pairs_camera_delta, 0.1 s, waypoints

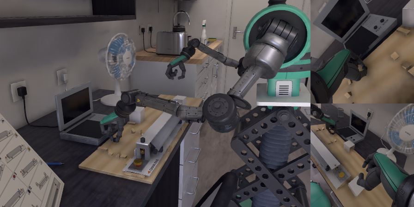R 108 -121 1384, 4 100 -2, -100 3 -7, 9, tips 17 30 107, 18 65 108, 6 43 74, -10 40 66, -22 39 59. L -165 141 1071, 1 95 32, 87 15 -47, 3, tips 15 -34 124, 16 -59 125, 7 -44 72, -10 -40 64, -21 -39 57. Base. Camera 511, 0 -94 -33

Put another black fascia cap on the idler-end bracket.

R: position x=+0 y=+0 z=+0 rotation rx=+0.1 ry=+0.3 rz=+0.1 grip=-1 thumb thumb_x=+0 thumb_y=+0 thumb_z=+1 index index_x=-1 index_y=-1 index_z=+0 middle middle_x=+0 middle_y=+0 middle_z=+0 ring ring_x=+0 ring_y=+0 ring_z=+0 little little_x=+1 little_y=+0 little_z=-1 | L: position x=+1 y=-8 z=-2 grip=-3 thumb thumb_x=+1 thumb_y=-6 thumb_z=-1 index index_x=+1 index_y=+6 index_z=-1 middle middle_x=+0 middle_y=+0 middle_z=-3 ring ring_x=+0 ring_y=+0 ring_z=-3 little little_x=+1 little_y=+0 little_z=-2 | base forward=+0 left=+0 turn_left=+0.0
